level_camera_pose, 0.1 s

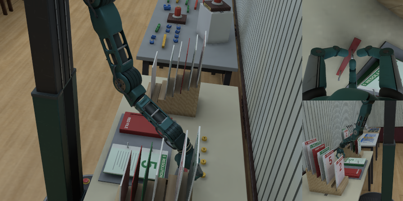R 203 1137 1084, 0 100 0, -97 0 23, 24, tips 0 -20 137, 18 10 137, -17 10 137. Base. Camera 1900, 3 57 82, 100 -6 0
R551784521500600500403500523024t500500500i500500500m500500500 B500500500

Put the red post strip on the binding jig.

R551784521500600500403500523018t500506500i495497500m505497500
